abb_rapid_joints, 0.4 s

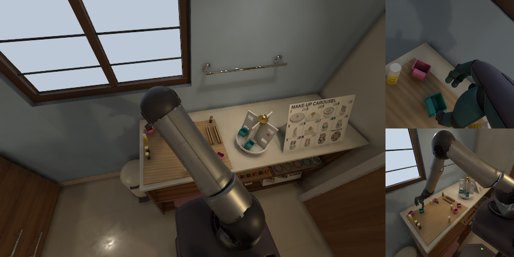R joints -33 57 -20 92 -43 -15 63, 635 209 98, 7 10 -99, 97 22 9, 54, tips 15 13 124, 24 81 125, 7 81 125, -10 40 66, -21 39 60. Torso joints 793. Base. Head -11 52. Camera 16 140 852, 60 -12 -79, -20 -98 0
MoveAbsJ [-32.7,57.3,-20.1,92.3,-43.1,-15.0,62.8], vmax, fine, tool0;
g_MoveTo 53.9;
Set_thumb [15.0,12.6,124.2];
Set_index [23.9,81.5,125.4];
Set_middle [6.6,81.4,125.2];
Set_ring [-10.2,39.8,66.0];
Set_little [-21.3,38.6,59.9];
Set_torso [793.4];
Set_base [0.0,0.0,0.0];
Set_head [-11.4,52.0];

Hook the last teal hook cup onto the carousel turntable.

MoveAbsJ [-16.1,63.4,-14.0,82.3,-78.5,-43.8,62.4], vmax, fine, tool0;
Set_thumb [15.0,12.5,124.2];
Set_index [23.9,81.0,125.4];
Set_middle [6.6,81.2,125.2];
Set_ring [-10.3,39.7,66.0];
Set_little [-21.0,38.6,59.9];
Set_head [-11.2,52.0];
